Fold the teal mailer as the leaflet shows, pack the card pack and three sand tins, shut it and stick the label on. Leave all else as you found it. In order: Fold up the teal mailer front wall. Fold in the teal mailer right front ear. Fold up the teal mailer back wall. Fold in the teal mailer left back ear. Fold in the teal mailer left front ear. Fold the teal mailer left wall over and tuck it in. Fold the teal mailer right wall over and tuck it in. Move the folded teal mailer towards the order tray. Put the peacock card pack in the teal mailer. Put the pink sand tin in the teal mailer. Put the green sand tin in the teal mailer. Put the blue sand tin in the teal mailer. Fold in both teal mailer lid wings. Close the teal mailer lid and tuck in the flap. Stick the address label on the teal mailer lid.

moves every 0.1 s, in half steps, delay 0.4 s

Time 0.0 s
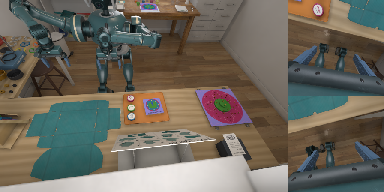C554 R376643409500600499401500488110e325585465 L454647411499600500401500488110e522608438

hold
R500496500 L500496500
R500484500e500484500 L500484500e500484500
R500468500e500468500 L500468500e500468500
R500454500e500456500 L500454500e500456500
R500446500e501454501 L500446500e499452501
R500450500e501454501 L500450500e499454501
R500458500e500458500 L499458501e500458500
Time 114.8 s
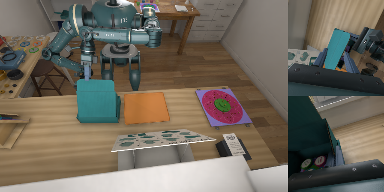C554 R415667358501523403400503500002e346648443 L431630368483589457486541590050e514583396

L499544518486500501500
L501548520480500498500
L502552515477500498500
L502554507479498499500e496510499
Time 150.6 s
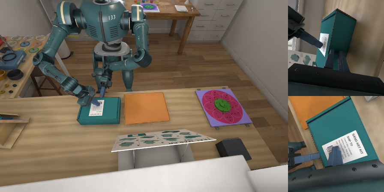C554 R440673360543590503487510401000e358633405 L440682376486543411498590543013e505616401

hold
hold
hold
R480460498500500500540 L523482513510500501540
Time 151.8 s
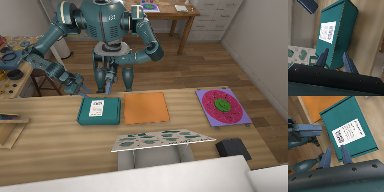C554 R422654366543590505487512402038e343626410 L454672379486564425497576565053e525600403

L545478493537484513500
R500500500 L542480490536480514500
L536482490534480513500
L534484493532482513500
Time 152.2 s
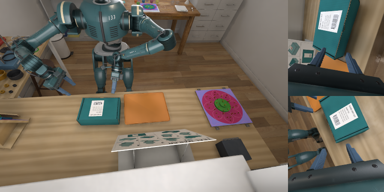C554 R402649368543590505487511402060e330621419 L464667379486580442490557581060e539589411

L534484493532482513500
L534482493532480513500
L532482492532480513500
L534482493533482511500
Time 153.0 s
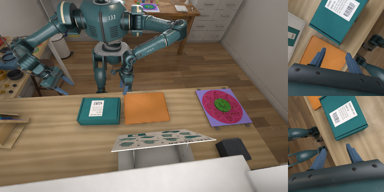C554 R402649368543590505487512402060e330621419 L479659376479596481458509590060e552584423

L500502500500500500500
hold
hold
hold
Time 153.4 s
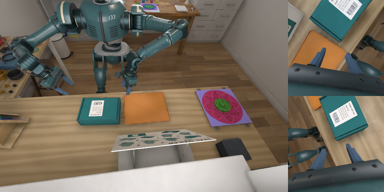C554 R402649368543590505487512402060e330621419 L481658376477597488454500589060e553583423

hold
hold
hold
hold
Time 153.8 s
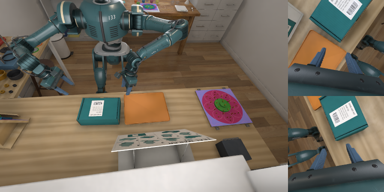C554 R402649368543590505487512402060e330621419 L481658376477597488454500589060e553584423

hold
hold
hold
hold
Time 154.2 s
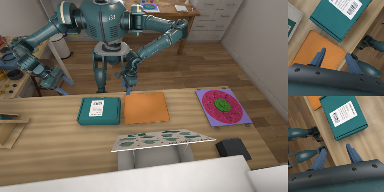C554 R402649368543590505487512402060e330621419 L481658376477597488454500589060e553584423

done
